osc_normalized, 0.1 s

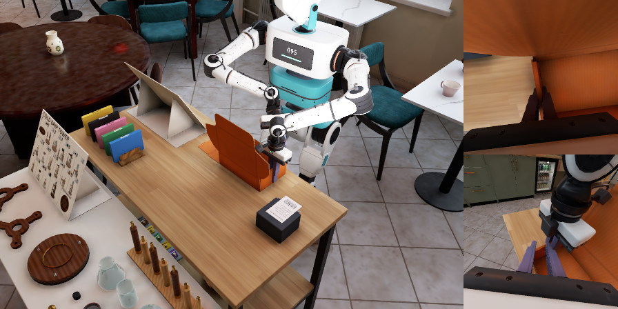R 440 177 911, 51 60 -62, 75 -66 -1, 24. L 497 185 826, 1 0 -100, -10 -99 0, 9. Base. Camera 1512 819 1943, -59 -49 -64, -65 76 1

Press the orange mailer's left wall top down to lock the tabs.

[-0.004, 0.004, -0.034, 0.002, 0.000, 0.008, 0.70, 0.004, -0.005, -0.025, 0.000, 0.000, 0.000, 0.89, 0.000, 0.000, 0.000]
